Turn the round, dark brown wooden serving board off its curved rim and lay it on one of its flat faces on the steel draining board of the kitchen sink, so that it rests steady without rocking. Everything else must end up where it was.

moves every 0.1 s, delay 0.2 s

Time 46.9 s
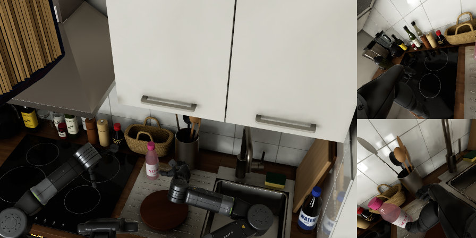C540 R490828560442546568579509561076t515502624i522592625m504593625r487593622l473591609e570820490 L416803528500600500549500413096t515512623i521394624m504394625r487393622l472396602e373779455

hold
hold
R500499498
hold
R495504504502500502500
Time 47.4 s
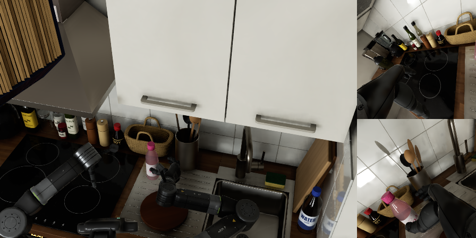C540 R483828564445539574580500560076t515502624i522592625m504593625r487593622l473591609e563830500 L416802528500600500549500413096t515512623i521394624m504394625r487393622l472396602e373779455

R487512513506500505500
R482516518506500505500
R482514518504500503500e485516513
R484509517
R485506517
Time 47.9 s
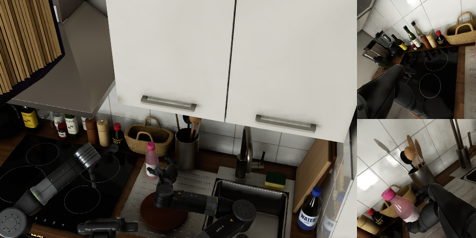C540 R480832568443533575580500560076t515502624i522592625m504592625r487593622l473591609e559835503 L416802528500600500549500413096t515512623i521394624m504394625r487393622l472396602e373779455

R488504513
hold
R499499500
hold
Rt500506500i499495500m500495500r500495500l500495501
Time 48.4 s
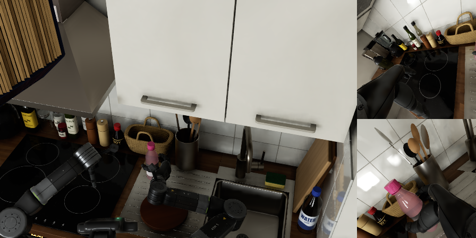C540 R473836577443531576580500560076t515502624i522592625m504593625r487593622l473591609e553840509 L416803528500600500549500413096t515512623i521394624m504394625r487393622l472396602e373779455

Rl500495501
Rt500506500i500495500m500495500r500495500l499497500
Rt500505500i500495500m500495500r500495500l499502499
Rt500505500i500495500m500495500r500495500l499503498
Rt500505500i500495500m500495500r500495500l499504498
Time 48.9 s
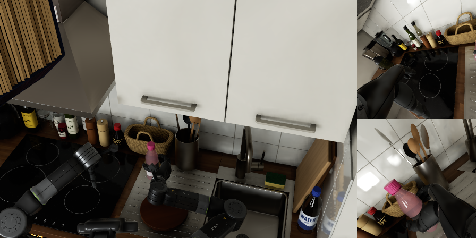C540 R473836577443531576580500560065t515507624i521588625m504588625r487588622l474583611e553840509 L416803528500600500549500413096t515512623i521394624m504394625r487393622l472396602e373779455

Rt500504500i500495500m500495500r500495500l499508498
Rt500504500i500495500m500495500r500495500
Rt500499500i500495500m500495500r500495500
Rt500507500m500498500r500495500
Rt502526495i500488498m500494498l500499500
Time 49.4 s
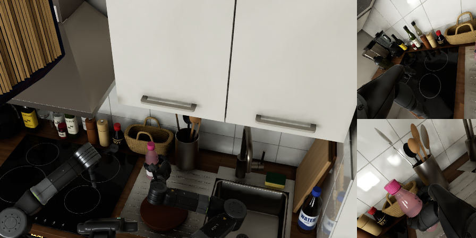C540 R473836577443531576580500560053t515513624i521580626m504581626r488580622l473588610e553840509 L416803528500600500549500413096t515512623i521394624m504394625r487393622l472396602e373779455

Rt504543487i499480496m500490497r500495499
Rt504546484i499477495m500488497r500494499l500498501
Rt504546484i499474494m500485497r500493499l500497501
Rm500485496
Rl500499500
Rt504546483
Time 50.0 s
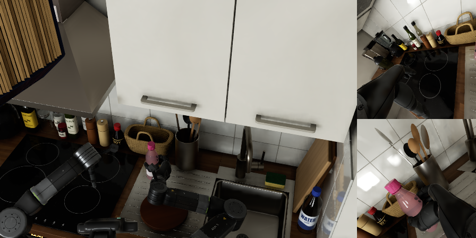C540 R473836577443531576580500560048t515516624i520579625m504580625r487578622l472587610e553840509 L416803528500600500549500413096t515512623i521394624m504394625r487393622l472396602e373779455

R500498498
R502493497
R505487494l500499500
R516481489499502499500
R528478484497503498500
R541478480495504497500
